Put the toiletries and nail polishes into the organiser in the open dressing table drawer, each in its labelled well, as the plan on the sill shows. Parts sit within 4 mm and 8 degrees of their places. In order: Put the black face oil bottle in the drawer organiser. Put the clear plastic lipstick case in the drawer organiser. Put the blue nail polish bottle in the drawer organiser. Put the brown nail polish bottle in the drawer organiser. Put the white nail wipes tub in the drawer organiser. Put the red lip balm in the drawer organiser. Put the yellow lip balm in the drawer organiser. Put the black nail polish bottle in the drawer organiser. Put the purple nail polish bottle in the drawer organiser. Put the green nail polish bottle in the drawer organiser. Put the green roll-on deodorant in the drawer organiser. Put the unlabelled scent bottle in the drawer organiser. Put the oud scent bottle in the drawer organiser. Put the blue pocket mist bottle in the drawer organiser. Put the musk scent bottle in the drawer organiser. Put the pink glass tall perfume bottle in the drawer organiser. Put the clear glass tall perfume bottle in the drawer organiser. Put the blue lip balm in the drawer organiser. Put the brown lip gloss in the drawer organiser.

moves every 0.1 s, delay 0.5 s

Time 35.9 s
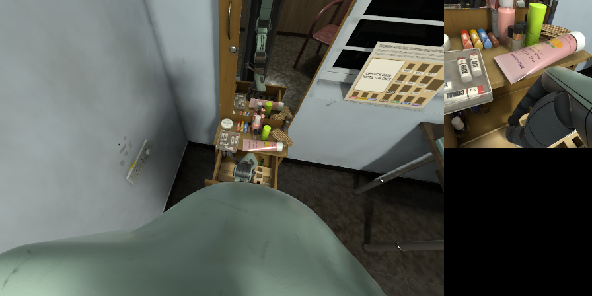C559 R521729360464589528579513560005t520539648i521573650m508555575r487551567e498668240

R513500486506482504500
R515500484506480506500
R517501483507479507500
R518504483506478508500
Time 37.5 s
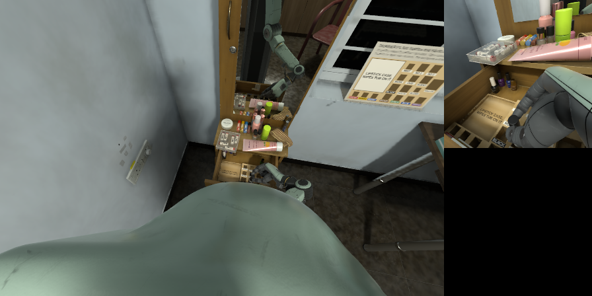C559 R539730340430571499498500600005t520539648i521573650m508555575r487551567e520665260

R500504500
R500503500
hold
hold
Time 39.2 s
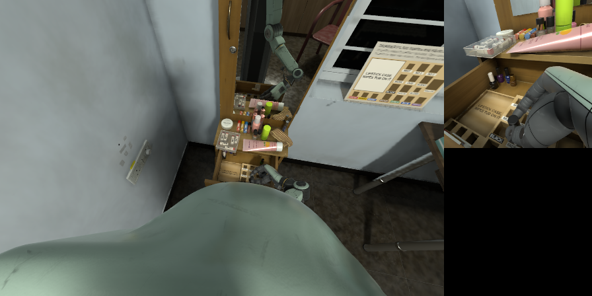C559 R539736340429570499498500600005t520539649i521573650m508555575r487551567e522664262

R500503500t501509498i501492498
Rt500503499i500497499
Rt500499500i500501500
hold
Rt500499500i500501500
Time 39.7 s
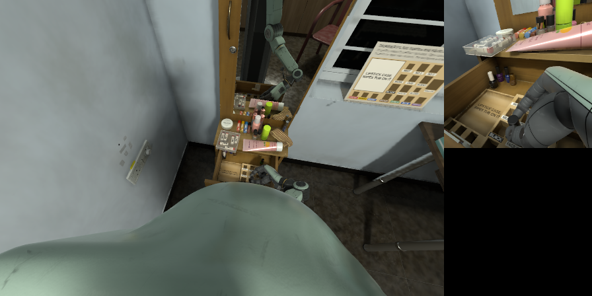C559 R539736340429570499498500600005t520539649i521573650m508555575r487551567e522664263

hold
Rt500497500i499503500
Rt500495500i499505500m500498503r500499504
Rm500500505r500497507
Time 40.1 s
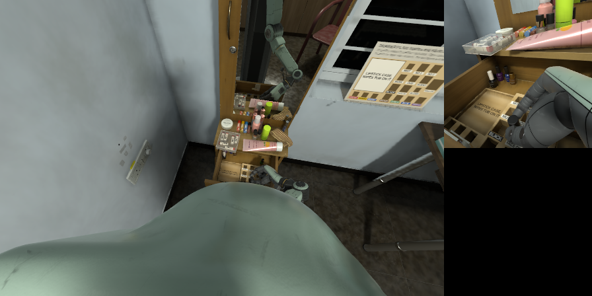C559 R539737340429570499498500600007t520538649i521574650m508555575r487551567e522664263

Rm500499506r500497508
Rm500497506r500499507
Rm500498506r500500505
Rm500499505r500500504
hold
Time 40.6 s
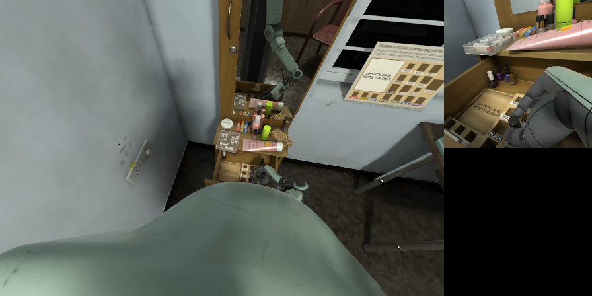C559 R539737340429570499498500600012t520535649i521577650m508554576r487551568e522664263

Rm499500503
R501499500
R504493500m500501502
R508485501
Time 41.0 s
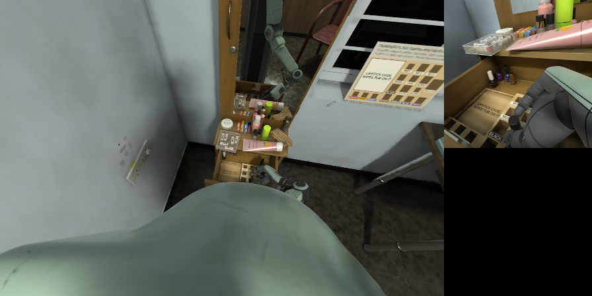C559 R539737340429570499498500600014t520533649i520580650m509551584r487548577e522664263

R508472501m500501502
R505462500
R496461499
R489467499
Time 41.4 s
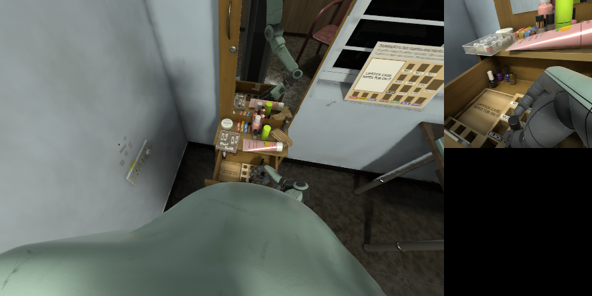C559 R539737340429570499498500600014t520532649i520580650m508551588r487548579e523664263

R491481499
hold
R499500500
hold
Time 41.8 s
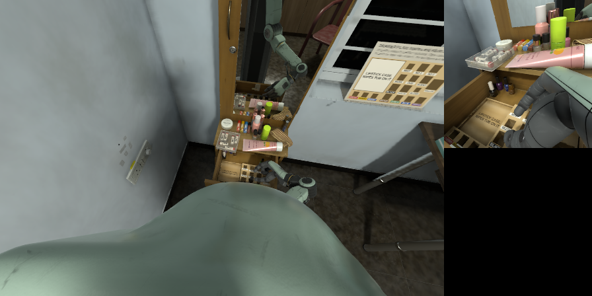C559 R542723340430571499499500600015t520532649i520580650m508552590r487548579e521664261

hold
Rt499491502i499512501m500501505r500500501
Rt499468501i499538496m498515526r499503518
Rt499444491i500558485m496555544r497531548
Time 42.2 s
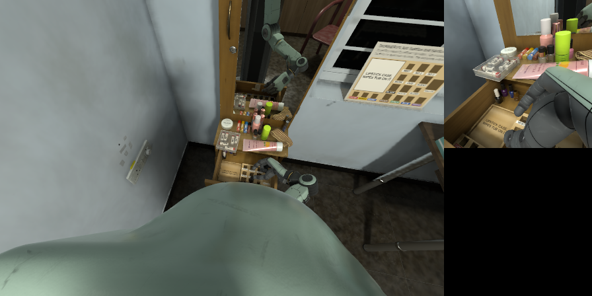C559 R539717340429571499498500600015t520532649i520580650m508552590r487548579e517666258

Rt498441481i506557478m496586534r495582549
Rt500455477i505533484m497580511r497600522
Rt500478484i507517489m501547494r501574496
Rt502492492i504508494m502520493r502527491
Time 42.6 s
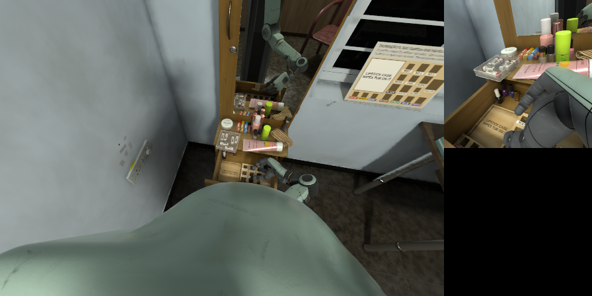C559 R539717340429570499498500600023t519527650i520587651m508553593r487548581e517666259

Rt501497496m502511495r501511494
Rt501503502i500500501m501504499r500502499
R497496500501502498500t500509509i500495505m500497504r500498503
R493490500503506494500t500512510i500491508m500492508r500492508
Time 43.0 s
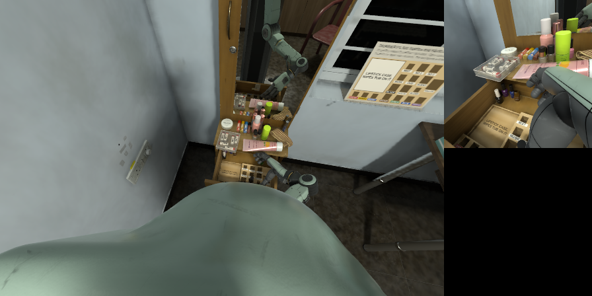C559 R539717340429570499498500600115t518461631i524649631m503641633r482637632e517666259

R486485501505508491500t500511508i500489509m500489510r500490509
R481480504506509489500t500510506i500489509m500489509r500489509
R479478507506510488500i500489509m500489509r500489508
R477479516505508487500t500505503i500489508m500489508r500489508
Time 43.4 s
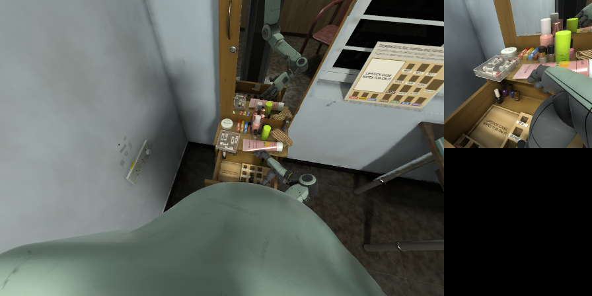C559 R539716340429571499499500600115t520458628i527654627m505654628r484654625e517666258

R473482526504506486500i500494504m500495504r500496503
R472487533503504487500t500502501i500495503m500495503r500496503
R473493537501503489500t500503502i500496502r500497502
R474498540500502489500t500505503i500499501m500498501
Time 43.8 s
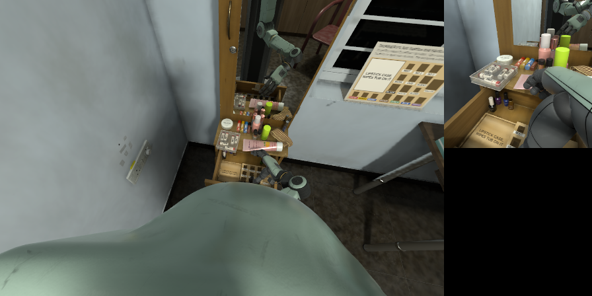C559 R533709342441580513511492599115t520472639i527642638m505641640r484641636e505668250

R473501542500502489500t500500499i500497502m500497501
R474502541499502490500t500500499i500499501m500499500
R479503533499502492500t500502501
R486502522500502495500t500504502i500497501m500499500
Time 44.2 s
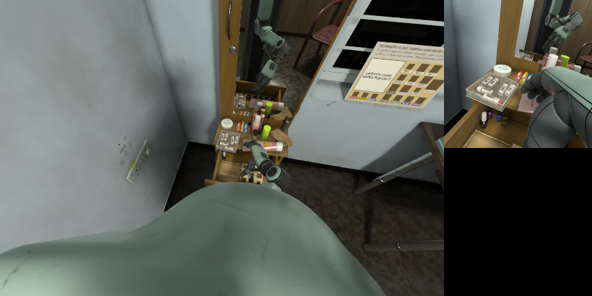C559 R523703354460589520516485598115t520477642i527633645m505633646r484634642e497668242

R494501511t500499500i500500499m500501500
Rt500500501
Rt500500501i500502499m500501500
hold
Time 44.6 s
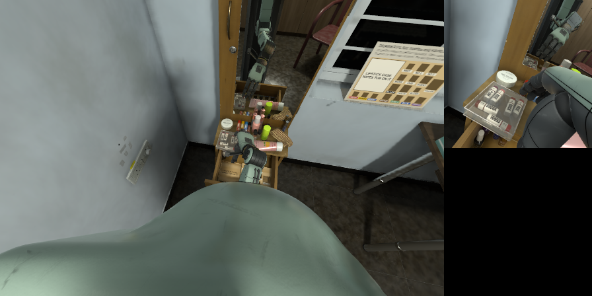C559 R512703371475595519517485597115t520479642i527630647m505630647r484631643e500668248

hold
hold
R493500508499500497500
R485501517498500494500
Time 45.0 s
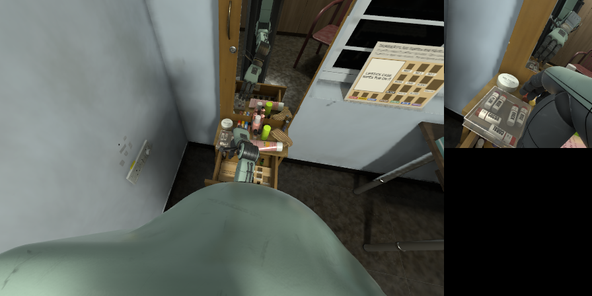C559 R510704376478596520518484597115t519480644i527630646m505631647r484631643e501668252

R479508526496502493500
R477516530495504493500
R482520523495504496500
R490521513496504499500
R496519506497504500500
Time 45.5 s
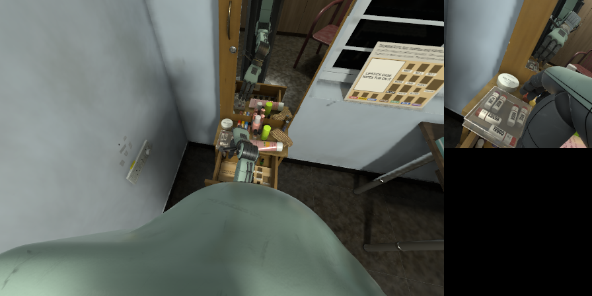C559 R509704377480596519518484597115t519482645i527630646m505631647r484631643e501668253

R498513503498503500500
R499507503
R500502504
hold
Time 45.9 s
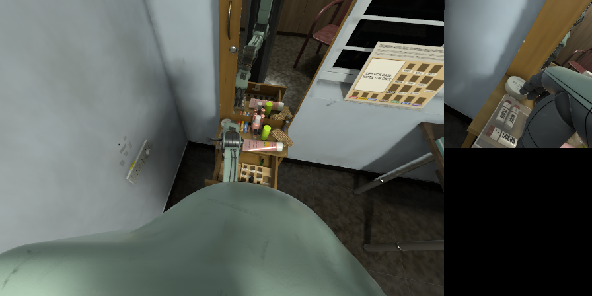C559 R501709387489598514520488597115t519482645i527630646m505631647r484631643e500666264

hold
Rt500503501i500499501m500498501r500498501
Rt500506503i500496503m500494503r500494502
Rt500509504i500492504m500491503
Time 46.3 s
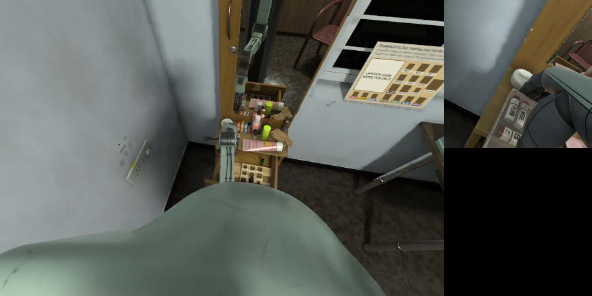C559 R499716390490599510525493597115t519482645i527630646m505631647r484631643e500665268

Rt500499500i500494503m500495502r500495501
Ri500499500m500495500r500496501
Rt500505502i500497501m499500500r500495500
R500501500t500516504i500495501m500498500
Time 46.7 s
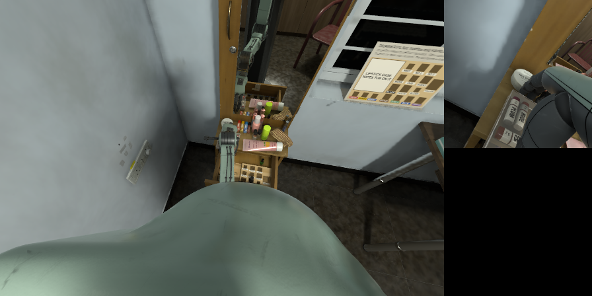C559 R499716390490599510525493597115t520482645i527630646m505631647r484631643e500665268

Rt501524506i500492503m500497501r500498500
Rt500524505i500491502m500496500r500496501
Ri500490503
Rt500520504m500494500
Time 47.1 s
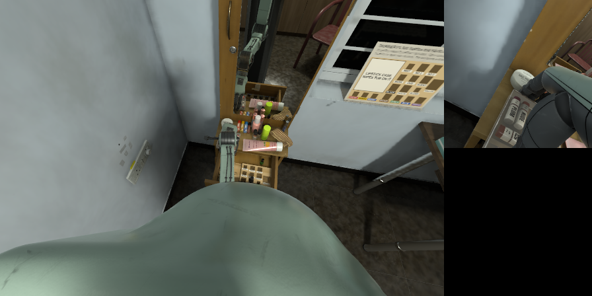C559 R499716391490599510525492597115t519483646i527626649m505623650r484624645e500665268

Rt499518504i499489504
hold
hold
hold
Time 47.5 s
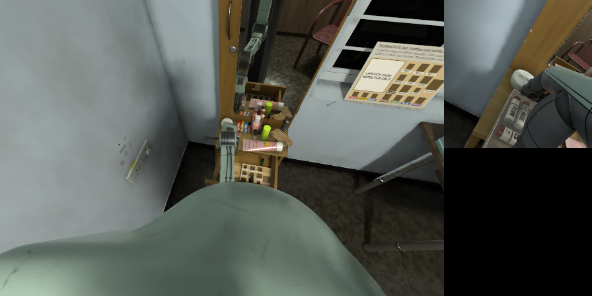C559 R499716391490599510525492597115t520487647i527626649m505623650r484622645e500665268

R500501498
R499498492
R498493482500500498500
R496487466500500496500
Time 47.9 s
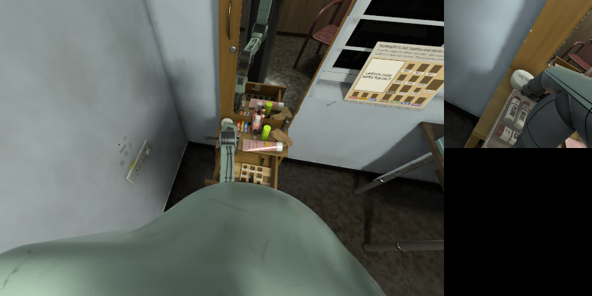C559 R499716391490599510525492597115t520487647i527627649m505623650r484622645e500665269

R494486453500500494500
R495495447498499493500t498520504i500493502r501495501
R498506447495499493500
R507522455491498495500
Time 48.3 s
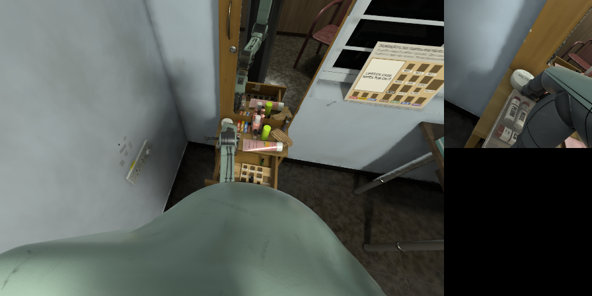C559 R499715389490599510525493597115t520486647i527626649m505623650r484622645e500666267

R516535467490498497500
R517546480492498500500
R512552490495498503500
R504547500498499505500
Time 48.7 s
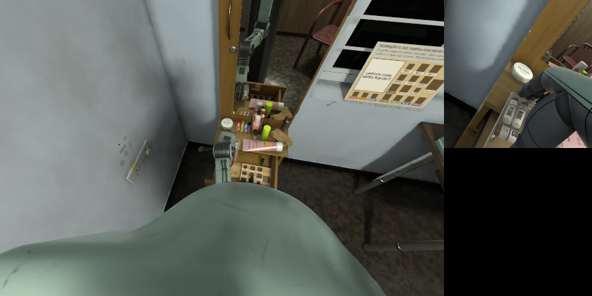C559 R497711371498599510524491597115t520487647i527624649m505623650r483622645e499668249

R497539507500500505500
R496528507500500502500
R497518504499500500500
R496508503t497519504m501494501
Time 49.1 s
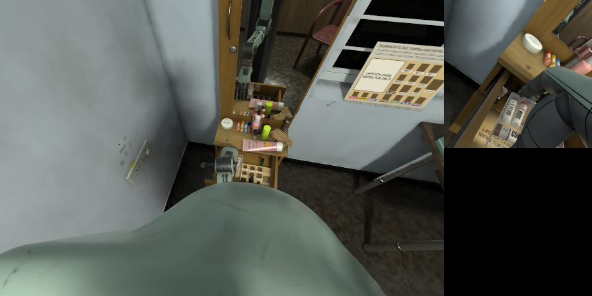C559 R503725355502600498521501598115t520488648i527624649m505623650r483622645e499668239

R496503503
hold
R499502500t499515504i500495502m500496501r501496501
Rt500505501i500498500m500499500r500499500
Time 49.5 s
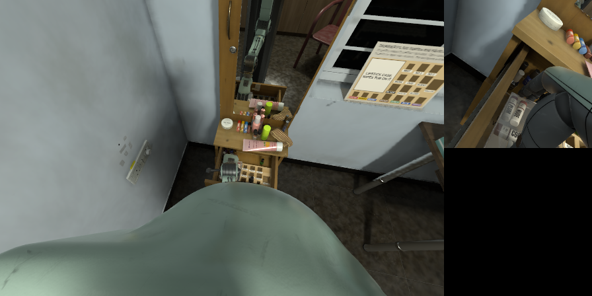C559 R503743355496600495520505598115t520488648i527624649m505623650r483622645e499668243

Rt501500500i500501500m500500499r500501500
Rt500499500m500501500
Rt500499499i500501500r500501500
Rt500499499i500501500m500501500r500501500
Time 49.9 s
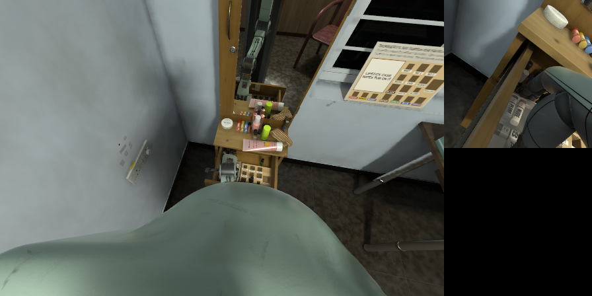C559 R501745357496600496520505598115t518486647i527624649m505623650r483622645e499668245

Rt500496498i500504498m500504498r500504500
Rt501497498i500505497m500506497r500508497
Rt501499499i500507497
Rt501500500
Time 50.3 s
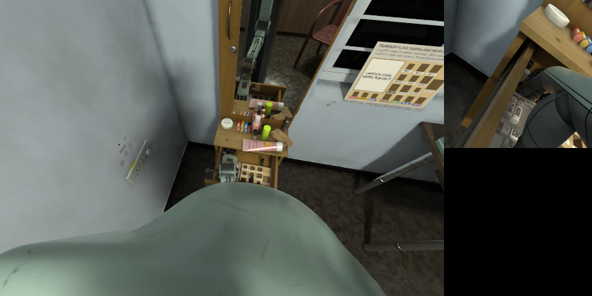C559 R501746357496600495520506598115t519485647i527626649m505624650r483624645e499668245

Rr500501500
hold
hold
Ri500504498
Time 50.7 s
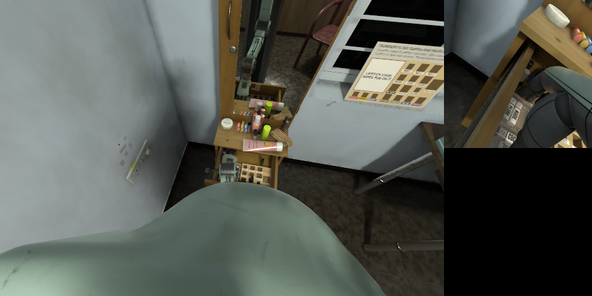C559 R501746357496600495520506598115t519482645i527626649m505628648r483628645e499668245

hold
hold
R502493500500500499500
R505485498501500499500
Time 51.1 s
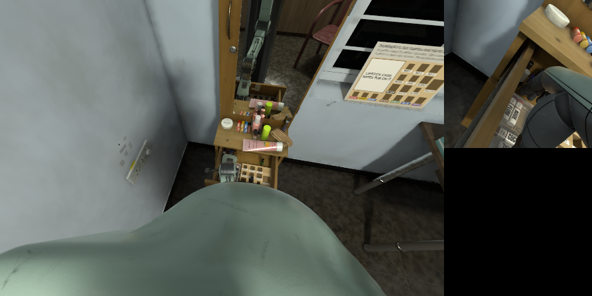C559 R501746357496600495520506598115t520483646i527629647m505631647r483632643e499668245

R507475495501500498500
R508466492499499497500
R507459492496497497500
R505459493493495497500
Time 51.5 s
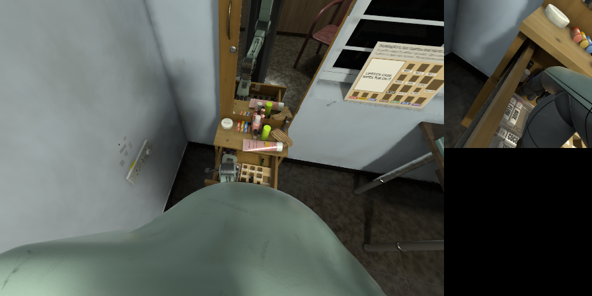C559 R501745357496600495520506598115t519482645i527629648m505631647r483632643e499668245

R503467492494495498500
R502478491496496498500
R501489494
hold
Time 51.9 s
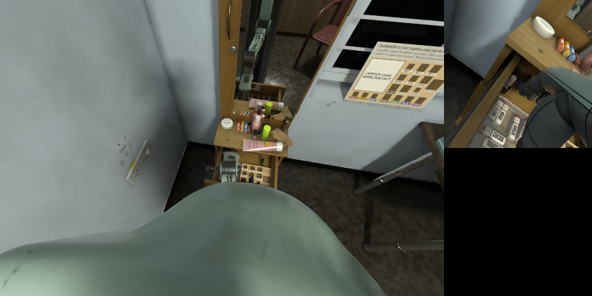C559 R505733355500600495519505598115t519482645i527628648m505631647r483632643e499668242

hold
hold
hold
Ri500503498
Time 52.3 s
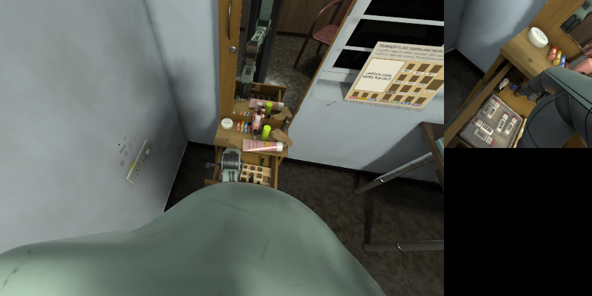C559 R506720351504599489513511599115t519482645i527628648m505631647r483632643e499668241

Rt500501500i499502499m500492501r500498500
Rt500502501i497500499m500462495r500476501
Rt500504502i494499500m501435473r501440487
Rt500504502i494499500m502439452r503424453
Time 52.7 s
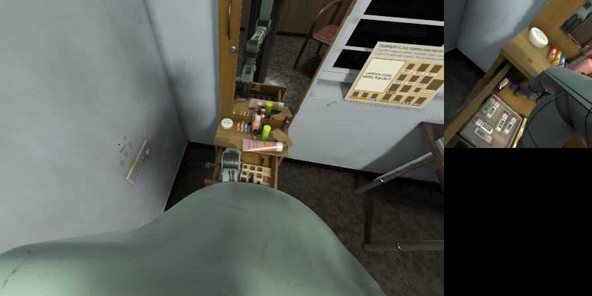C559 R506720350504599488513511599115t519482645i527628648m505631647r483632643e499668241

Rm503463451r503447442
Rt500502501r502479458
hold
Rm501499496r500499492
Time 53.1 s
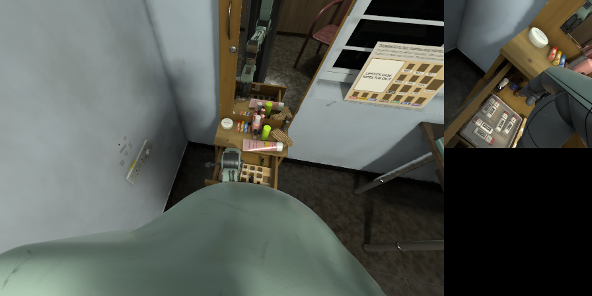C559 R506720350504599488513511599115t520483645i525626649m505617647r483625644e499668242

R500500500500501501500t500507501i500498500r500500494
R502502502500505503500t500510501i500495501
R503505504501511505500t500511501i500493502
R503506506501514507500t500510500i500491501
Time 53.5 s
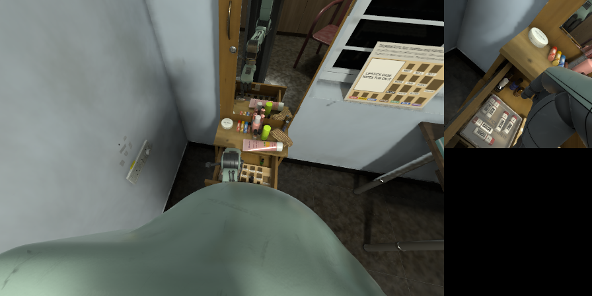C559 R506720351504599488513511599083t520486647i520625648m507553592r486549587e499668242

R503506506502514508500t500510500i500490501
R503506505502514507500t500511500i500489500
R503507504503515507500t500511500i500490500
R503506505503515507500t500511500i500490500
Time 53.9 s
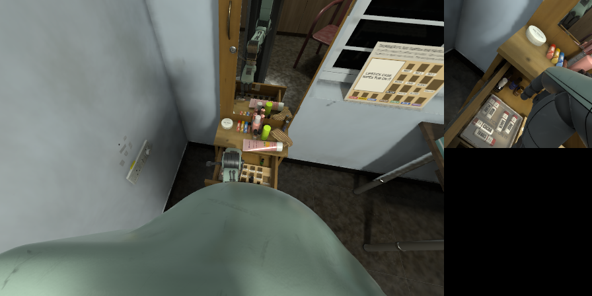C559 R506721351500599488518512598073t520495649i520621649m508553590r486548580e499668242

R503507505503514507500t500510500i500490500
R503506505504514506500t500509500i500490500
R503506504504515506500t500509500i500490500
R502507504505515506500t500509500i500489500
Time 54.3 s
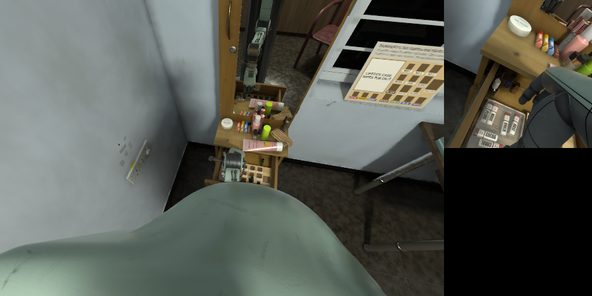C559 R507723354486599492538512592053t520508649i520608650m508553590r486548580e499668243

R502507504505514506500t500509500i500489500
R502507504505514505500t500509500i501489500
R502507505505515505500t500509500
R502507505506515505500t500503500i501493500
